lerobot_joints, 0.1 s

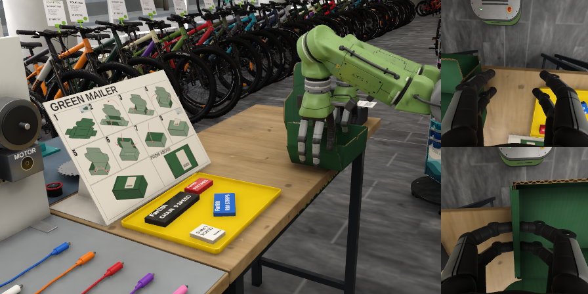R joints -11 4 37 70 124 144 46, 522 -107 882, 1 0 -100, 2 100 0, 5, tips 18 -7 129, 18 14 130, -18 14 129, -18 -7 130. L joints 7 -15 68 63 116 157 18, 482 231 943, 0 -7 -100, -2 100 -7, 78, tips 19 52 151, 18 -42 152, -18 -42 152, -18 43 152. Torso joints 742. Base. Camera 106 1263 1341, 50 -80 -34, -85 -52 -4
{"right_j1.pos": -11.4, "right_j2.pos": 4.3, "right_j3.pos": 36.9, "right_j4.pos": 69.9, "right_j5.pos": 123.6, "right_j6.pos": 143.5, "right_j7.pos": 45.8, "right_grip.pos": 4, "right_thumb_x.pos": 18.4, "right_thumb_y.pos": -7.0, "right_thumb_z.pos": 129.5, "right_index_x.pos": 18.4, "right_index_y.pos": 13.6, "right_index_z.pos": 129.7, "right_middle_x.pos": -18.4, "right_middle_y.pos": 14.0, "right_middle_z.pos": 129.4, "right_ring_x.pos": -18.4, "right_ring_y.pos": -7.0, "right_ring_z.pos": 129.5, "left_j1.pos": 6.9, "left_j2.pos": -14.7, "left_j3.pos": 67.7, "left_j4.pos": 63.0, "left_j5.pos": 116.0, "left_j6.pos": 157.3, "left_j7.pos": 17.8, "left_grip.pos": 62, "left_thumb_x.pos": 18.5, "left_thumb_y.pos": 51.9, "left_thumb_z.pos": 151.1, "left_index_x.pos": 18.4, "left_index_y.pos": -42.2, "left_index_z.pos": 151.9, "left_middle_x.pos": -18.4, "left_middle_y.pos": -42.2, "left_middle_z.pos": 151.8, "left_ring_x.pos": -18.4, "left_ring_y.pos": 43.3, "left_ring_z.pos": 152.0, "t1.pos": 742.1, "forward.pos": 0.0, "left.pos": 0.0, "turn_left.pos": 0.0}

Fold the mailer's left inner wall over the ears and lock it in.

{"right_j1.pos": -11.5, "right_j2.pos": 4.4, "right_j3.pos": 36.6, "right_j4.pos": 69.6, "right_j5.pos": 123.6, "right_j6.pos": 143.3, "right_j7.pos": 45.8, "right_grip.pos": 0, "right_thumb_x.pos": 18.8, "right_thumb_y.pos": 3.6, "right_thumb_z.pos": 121.4, "right_index_x.pos": 18.4, "right_index_y.pos": -6.6, "right_index_z.pos": 117.1, "right_middle_x.pos": -18.4, "right_middle_y.pos": -5.9, "right_middle_z.pos": 116.9, "right_ring_x.pos": -18.4, "right_ring_y.pos": 14.9, "right_ring_z.pos": 112.6, "left_j1.pos": -0.6, "left_j2.pos": -7.9, "left_j3.pos": 65.8, "left_j4.pos": 58.7, "left_j5.pos": 111.9, "left_j6.pos": 158.2, "left_j7.pos": 23.0, "left_grip.pos": 40, "left_thumb_x.pos": 18.5, "left_thumb_y.pos": 38.7, "left_thumb_z.pos": 149.1, "left_index_x.pos": 18.4, "left_index_y.pos": -24.6, "left_index_z.pos": 148.3, "left_middle_x.pos": -18.4, "left_middle_y.pos": -25.0, "left_middle_z.pos": 148.1, "left_ring_x.pos": -18.4, "left_ring_y.pos": 25.1, "left_ring_z.pos": 148.4, "t1.pos": 741.8, "forward.pos": -0.2, "left.pos": -0.1, "turn_left.pos": 0.0}
